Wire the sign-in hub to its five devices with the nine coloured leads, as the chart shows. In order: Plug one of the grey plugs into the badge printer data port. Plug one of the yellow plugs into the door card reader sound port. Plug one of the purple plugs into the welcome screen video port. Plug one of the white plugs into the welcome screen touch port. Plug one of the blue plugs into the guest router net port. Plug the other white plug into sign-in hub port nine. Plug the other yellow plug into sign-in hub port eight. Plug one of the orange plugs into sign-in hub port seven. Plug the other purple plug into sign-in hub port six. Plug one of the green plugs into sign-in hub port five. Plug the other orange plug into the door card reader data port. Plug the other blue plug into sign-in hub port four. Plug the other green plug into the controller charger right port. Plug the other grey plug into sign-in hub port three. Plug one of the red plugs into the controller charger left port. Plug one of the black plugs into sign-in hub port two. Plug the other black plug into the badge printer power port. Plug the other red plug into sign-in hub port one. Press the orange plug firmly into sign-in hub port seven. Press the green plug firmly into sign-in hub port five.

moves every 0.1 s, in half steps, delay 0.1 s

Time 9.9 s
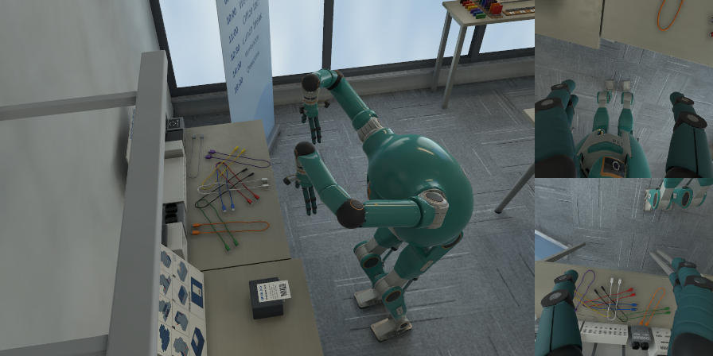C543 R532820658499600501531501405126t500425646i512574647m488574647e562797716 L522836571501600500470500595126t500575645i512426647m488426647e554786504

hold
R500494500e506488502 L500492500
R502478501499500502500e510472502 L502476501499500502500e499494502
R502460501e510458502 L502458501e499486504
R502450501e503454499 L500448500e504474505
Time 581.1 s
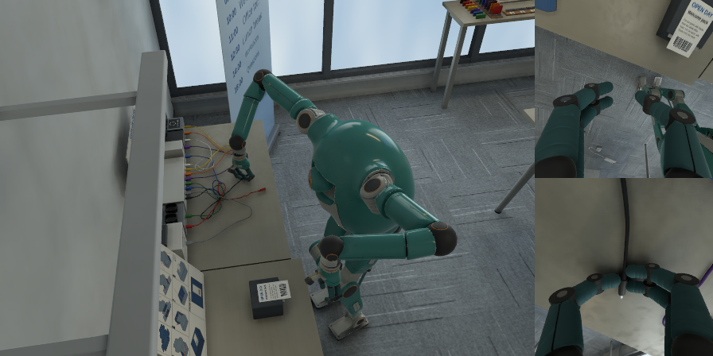C543 R453894661502600503418500557006t500487630i512510630m488510631e484788708 L533836468498600505458495591030t500524645i512477646m488477646e609771465

Rt500506498i500498499m500494498
Rt500508496i500497498m500492497
Ri500496498
hold
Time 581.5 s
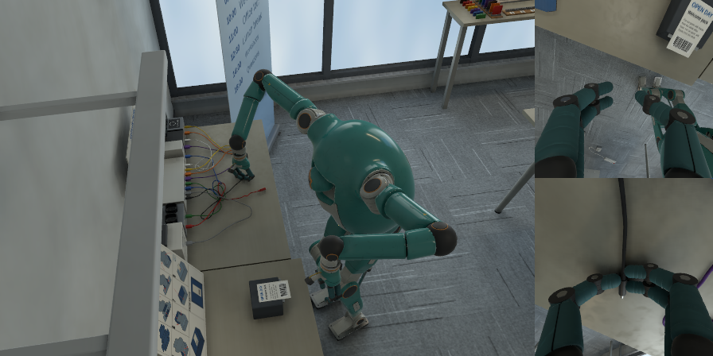C543 R454894661502600503418500557004t500488629i512509630m488509631e484788708 L533836468498600505458495591030t500524645i512477646m488477646e609771465

R503500499
R501490498501500498500
R501476498
R501462498503500499500
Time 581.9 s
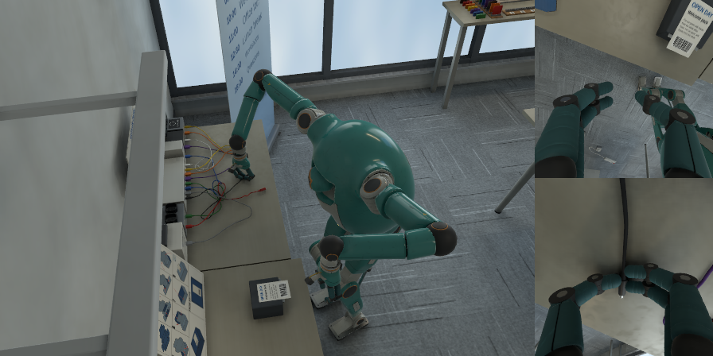C543 R454894661503600504418500557004t500488629i512509630m488509631e484788708 L533836468498600505458495591030t500524645i512477646m488477646e609771465

R500454500504500498500
R498460499
R498472499501500498500
R500484500
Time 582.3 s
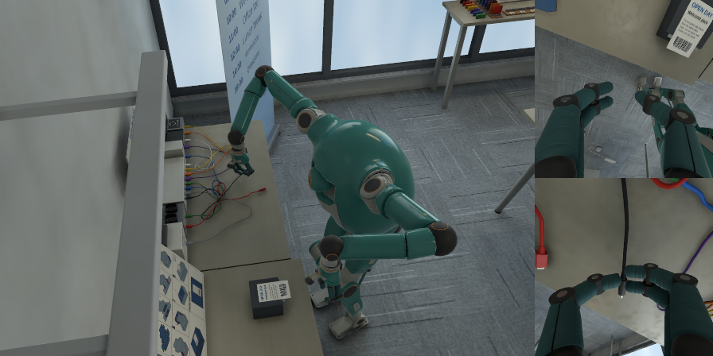C543 R454885661504600505418500557004t500488629i512509630m488509631e486783709 L533836468498600505458495591030t500524645i512477646m488477646e609771465

hold
hold
hold
hold
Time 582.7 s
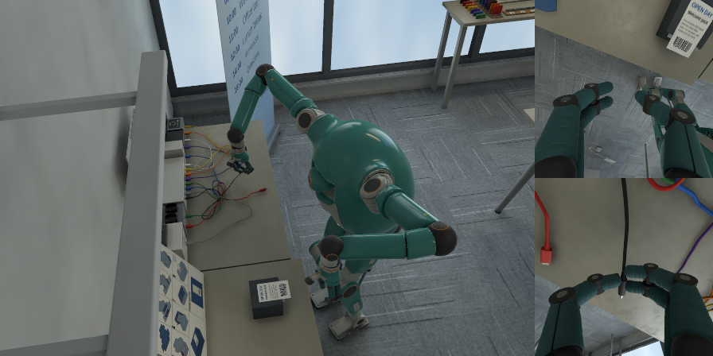C543 R454883661504600506418500557004t500488629i512509630m488509631e487782709 L533836468498600505458495591030t500524645i512477646m488477646e609771465

hold
hold
hold
hold
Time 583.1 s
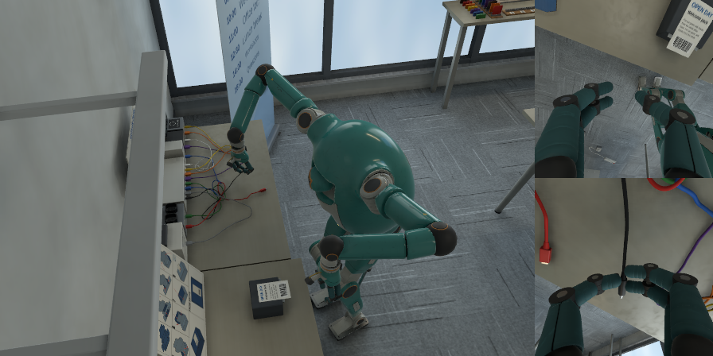C543 R454883661504600506418500557004t500488629i512509630m488509631e487782709 L533836468498600505458495591030t500524645i512477646m488477646e609771465

hold
hold
hold
hold
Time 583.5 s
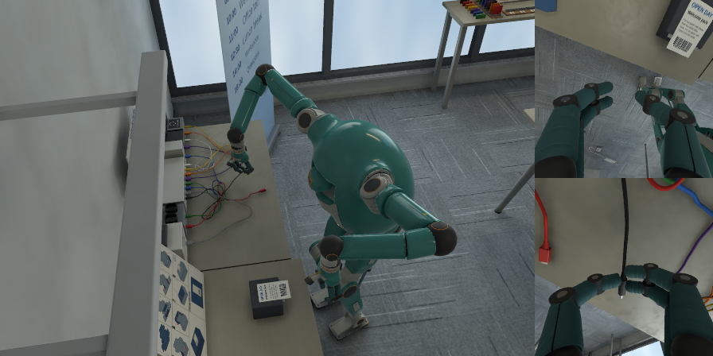C543 R454883661504600506418500557004t500488629i512509630m488509631e487782709 L533836468498600505458495591030t500524645i512477646m488477646e609771465

hold
hold
hold
hold
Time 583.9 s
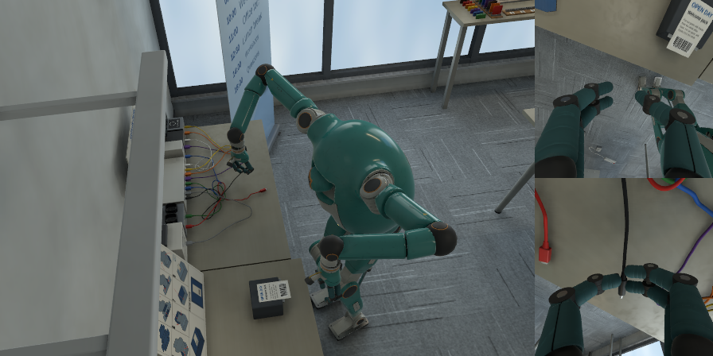C543 R454883661504600506418500557004t500488629i512509630m488509631e487782709 L533836468498600505458495591030t500524645i512477646m488477646e609771465

hold
hold
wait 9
R496492495501480498500
R491484489502460497500
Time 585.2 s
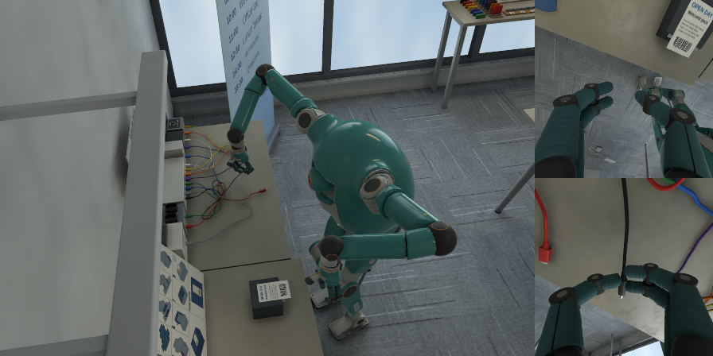C543 R454883661504600506418500557004t500488629i512509630m488509631e487782709 L533836468498600505458495591030t500524645i512477646m488477646e609771465

R486476481502442497500
R486472478504430498500
R485470475504424498500
R485470473504422498500
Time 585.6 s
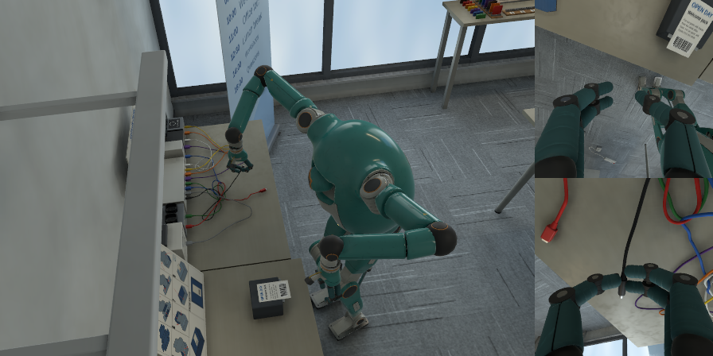C543 R451878658502599510402500519004t500488629i512509630m488509631e485783708 L533836468498600505458495591030t500524645i512477646m488477646e609771465

R486470471506422499500
R488472468504420501500
R491476467503420499500e490494490
R491478464501420498500e490494490
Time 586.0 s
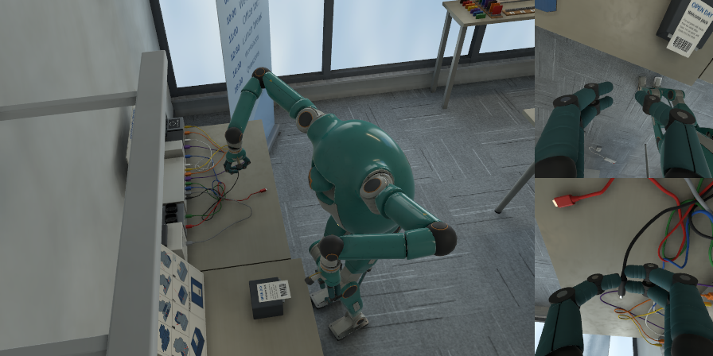C543 R448871652494599513408500460004t500488629i512509630m488509631e483784706 L533836468498600505458495591030t500524645i512477646m488477646e609771465

R491480460500420500500
R496484461500422500500
R497486459500422500500
R498490454500420500500
